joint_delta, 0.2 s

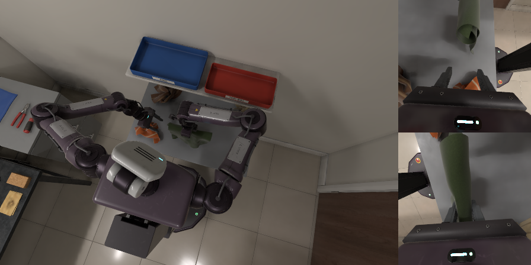R joints 93 16 -110 108 -71 -4 92, 375 -21 907, 0 -1 -100, 100 -2 0, 30. L joints 72 70 -104 115 -42 9 39, 371 165 872, -2 -57 -82, -100 2 1, 60. Torso joints 779. Base. Camera 66 -163 2041, 27 8 -96, 27 -96 0

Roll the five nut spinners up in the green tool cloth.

R500502500501500499500495
